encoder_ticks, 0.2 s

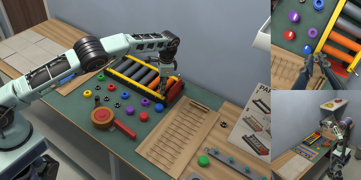R joints 35 61 26 50 -22 72 33, 645 -274 123, 3 2 -100, 75 66 4, 16. Torso joints 371. Base. Camera -100 -663 924, 57 42 -70, 61 -79 2
2451,2743,2344,2613,1801,2868,2424,16,371,0,0,2048

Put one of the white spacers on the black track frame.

2452,2746,2342,2621,1800,2856,2424,0,371,0,0,2048
